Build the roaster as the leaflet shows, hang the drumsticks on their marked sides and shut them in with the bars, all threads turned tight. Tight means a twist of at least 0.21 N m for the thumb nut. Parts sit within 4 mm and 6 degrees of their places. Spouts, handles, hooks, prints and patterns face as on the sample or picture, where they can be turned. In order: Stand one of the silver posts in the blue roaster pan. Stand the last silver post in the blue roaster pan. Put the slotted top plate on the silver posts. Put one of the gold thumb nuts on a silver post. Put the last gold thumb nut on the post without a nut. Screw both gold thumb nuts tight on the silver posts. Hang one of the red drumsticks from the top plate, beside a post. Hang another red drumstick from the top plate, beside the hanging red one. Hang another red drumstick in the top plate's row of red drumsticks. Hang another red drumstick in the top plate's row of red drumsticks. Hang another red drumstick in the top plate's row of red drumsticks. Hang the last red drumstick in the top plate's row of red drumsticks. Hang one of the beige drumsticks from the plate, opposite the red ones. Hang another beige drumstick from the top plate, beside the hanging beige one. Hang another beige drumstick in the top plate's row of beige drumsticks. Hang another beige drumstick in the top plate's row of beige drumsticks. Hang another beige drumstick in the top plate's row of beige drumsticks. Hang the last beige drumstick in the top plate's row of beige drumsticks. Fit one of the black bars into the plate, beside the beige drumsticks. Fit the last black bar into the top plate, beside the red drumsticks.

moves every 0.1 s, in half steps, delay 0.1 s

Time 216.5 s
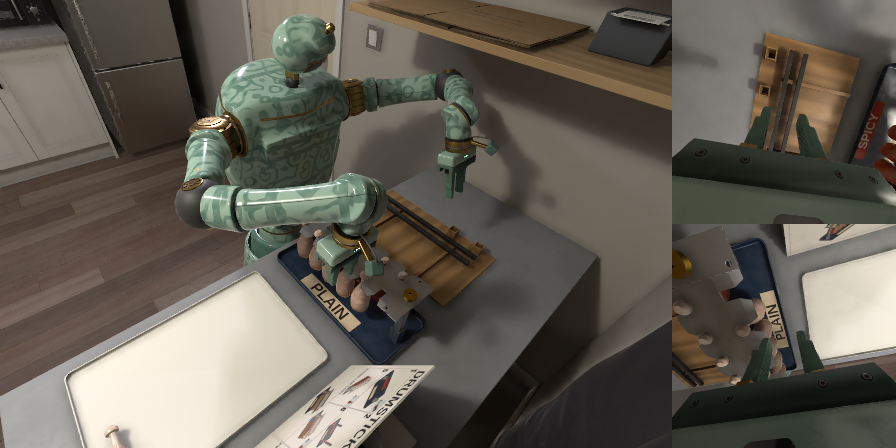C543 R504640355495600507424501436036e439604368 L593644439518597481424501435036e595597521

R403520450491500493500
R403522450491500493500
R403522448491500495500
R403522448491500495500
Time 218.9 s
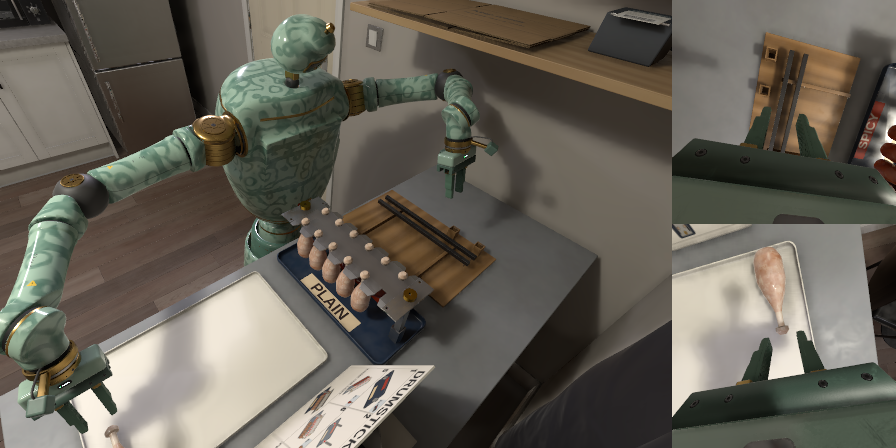C543 R403674302521594474424499435036e376615386 L593644439518597481424501435036e595597521

hold
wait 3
R502500500
hold
hold
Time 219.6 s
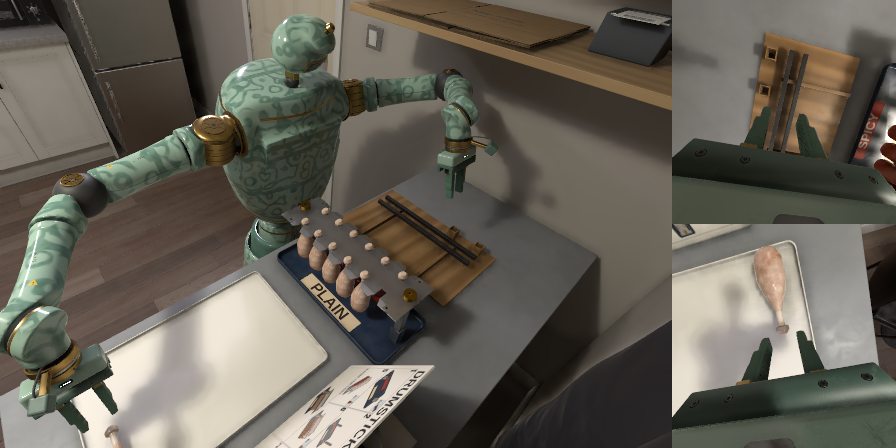C543 R403674302521594474424499435036e376615386 L593644439518597481424501435036e595597521

R500498502
hold
R500500500
R502510498
R506522497
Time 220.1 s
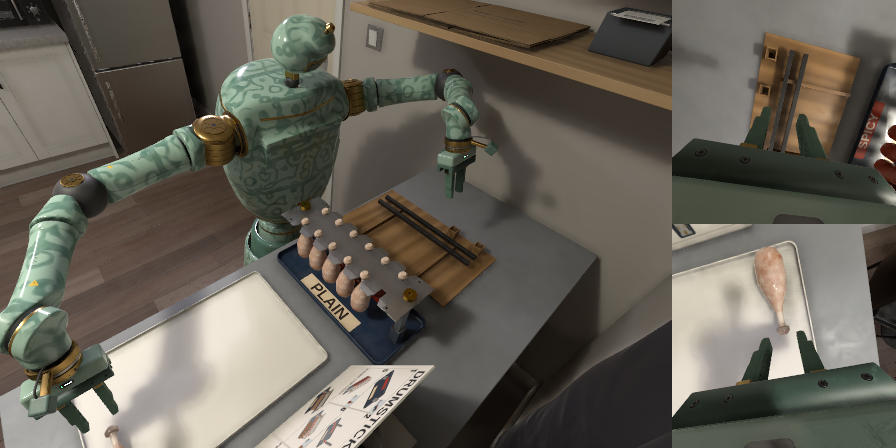C543 R403675301521594474424499435036e377616386 L593644439518597481424501435036e595597521

R509538493
R512548488
R510540488
R505528493
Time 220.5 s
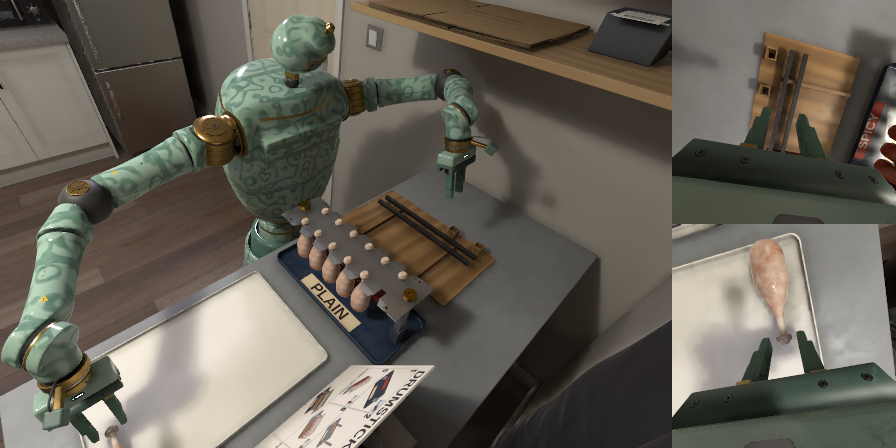C543 R405684299521594474424499435036e380618383 L593644439518597481424501435036e595597521

hold
R500502502
hold
hold
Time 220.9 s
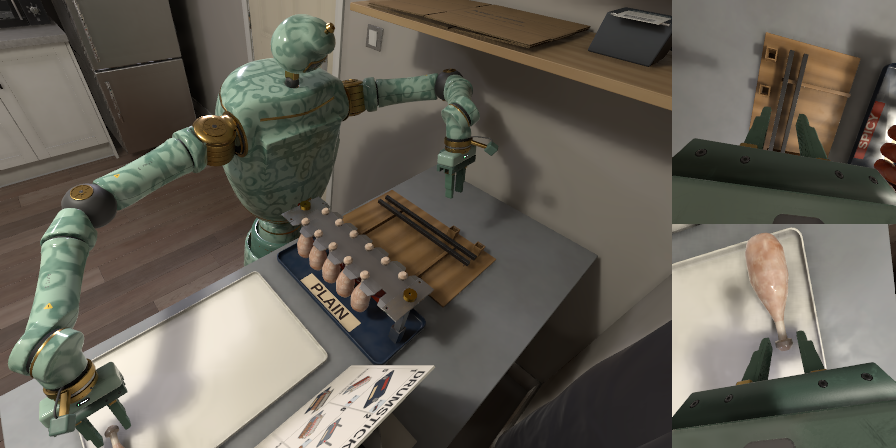C543 R406685299521594474424499435036e381619383 L593644439518597481424501435036e595597521

R498498500500500500465
hold
hold
hold
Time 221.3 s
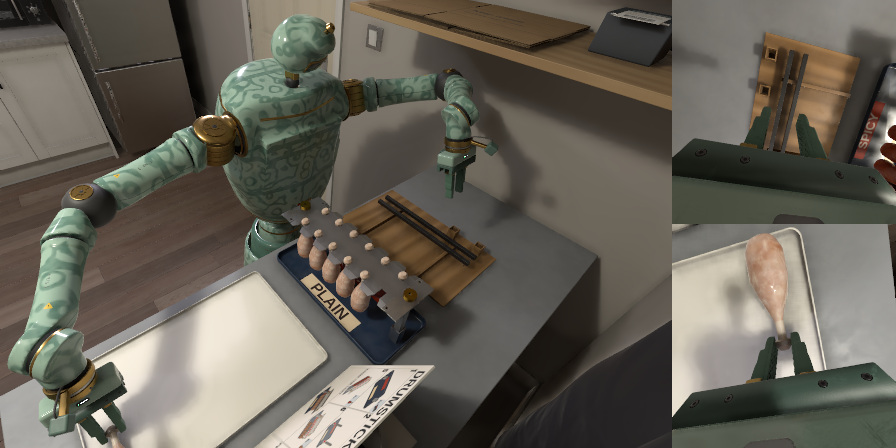C543 R406685299521594474424499435020e381619383 L593644439518597481424501435036e595597521

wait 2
R502486498500500500507
R503468495502500500500
R507440493502500502500
R510416488505500503500
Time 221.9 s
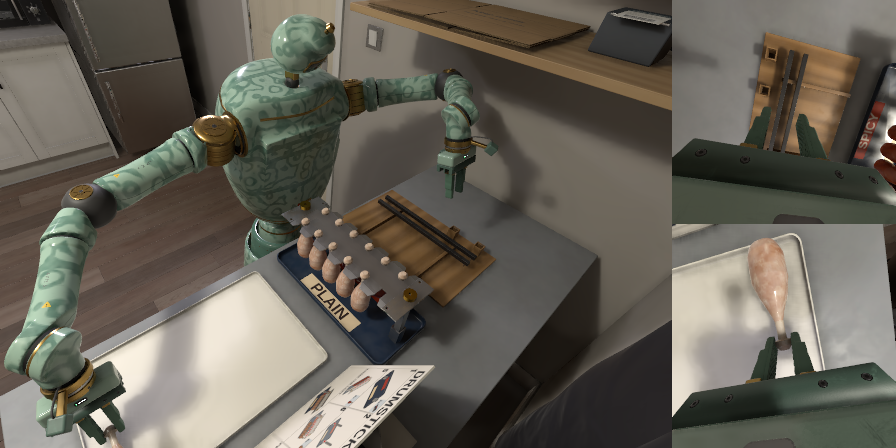C543 R406681298521595475424499435021e382618382 L593644439518597481424501435036e595597521

R514400484505500505507
R516396483505500505500
R516396487505500505500
R517400493505500503500
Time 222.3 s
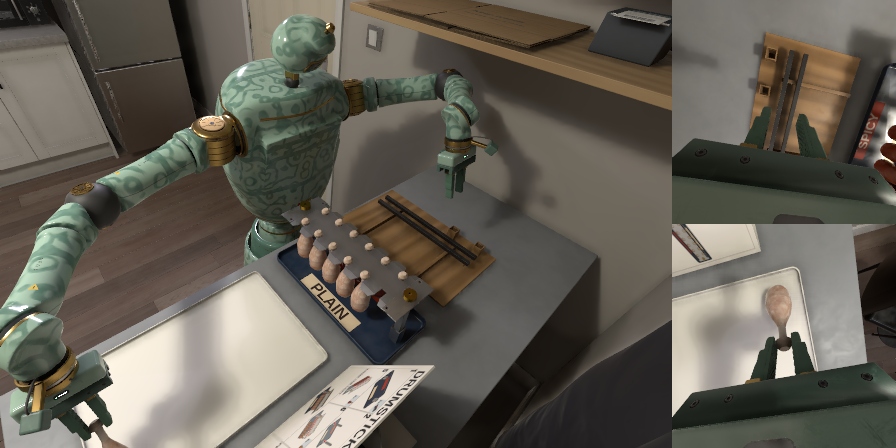C543 R409658294517596479424499435021e389614377 L593644439518597481424501435036e595597521

R531418507505500503500
R550442523505500505500
R572470536505500505500
R589488543507500505500
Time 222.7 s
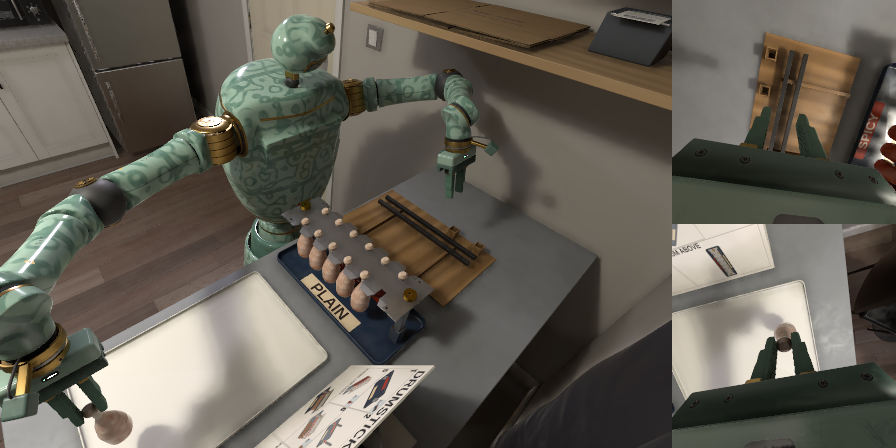C543 R417645297514597481424499435021e392609375 L593644439518597481424501435036e595597521

R598496548507500505500e510492497
R600498550507500503500e515494494
R598498548505500503500
R598500548507500503500
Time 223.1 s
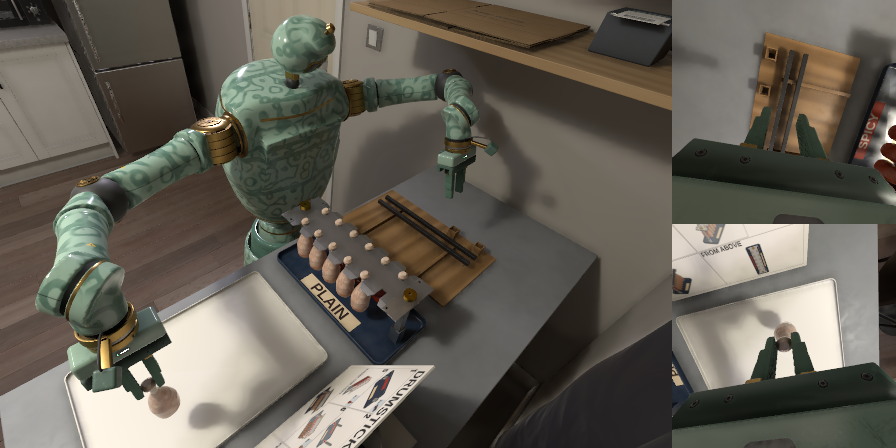C543 R438645307511598485424499435021e396609374 L593644439518597481424501435036e595598521

R600498548507500503500
R598498550505500503500
R598498550505500503500
R598498548507500503500
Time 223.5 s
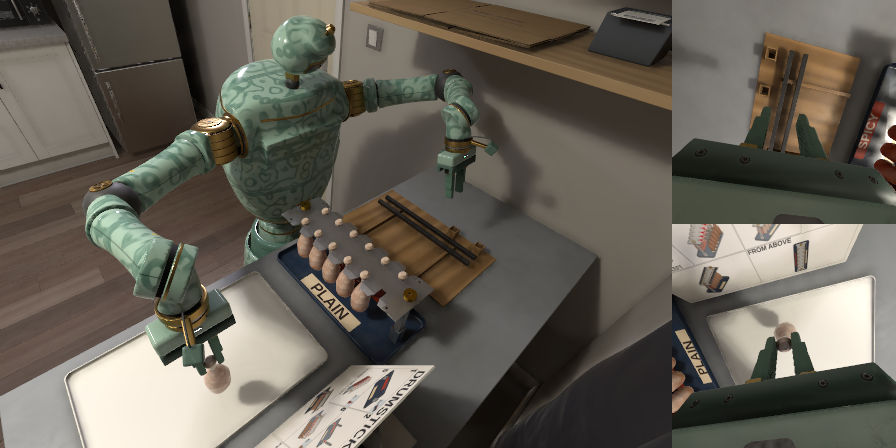C543 R459645316508599488424498436021e406608370 L593644439518597481424501435036e595598521

R598498548507500505500
R598498548505498505500
R596496548505498503500
R598496548505500503500
